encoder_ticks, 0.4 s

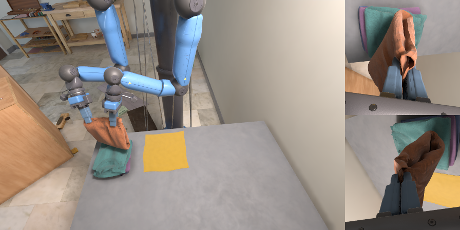R joints 3 -5 128 26 -100 -111, 452 -144 1087, 36 40 -84, -79 -35 -50, 6. L joints -43 2 121 -13 -104 -28, 411 -30 1076, 39 -6 -92, 85 41 33, 10. Torso joints 833. Base. Camera 712 468 1643, -59 -34 -73, -44 90 -6
2088,1993,3503,2339,905,783,6,1553,2076,3426,1897,864,1728,10,833,0,0,2048

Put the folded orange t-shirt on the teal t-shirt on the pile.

2152,1991,3479,2378,866,680,7,1499,2092,3386,1904,847,1850,6,833,0,0,2048
